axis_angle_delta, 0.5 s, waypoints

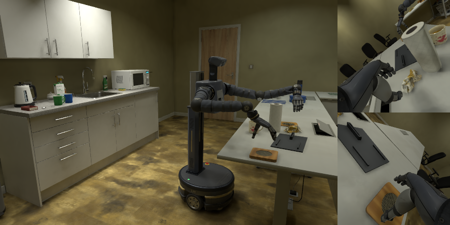R 584 -423 852, 2 0 -100, 94 33 2, 96, tips 16 -11 123, 21 106 124, 4 107 126, -13 106 122, -28 104 102. L 676 235 915, 6 -24 -97, -21 95 -24, 53, tips 15 -13 125, 21 -80 126, 4 -81 126, -12 -81 122, -28 -83 109. Base. Camera 883 -1873 1320, -56 80 -22, 82 57 -2

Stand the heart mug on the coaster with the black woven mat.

right position: -7.0 17.1 3.5; rotation: -0.01 0.03 1.00 29.2; thumb: 0.0 0.0 0.0; index: 0.0 0.0 0.0; middle: 0.0 -0.1 0.0; ring: 0.0 0.0 0.0; little: 0.0 0.0 0.0
left position: 0.0 0.0 -0.1; thumb: 0.0 0.0 0.0; index: 0.1 -0.1 0.0; middle: 0.0 0.0 0.0; ring: 0.0 0.0 0.0; little: 0.0 -0.1 0.1
base: 0.0 0.0 0.0
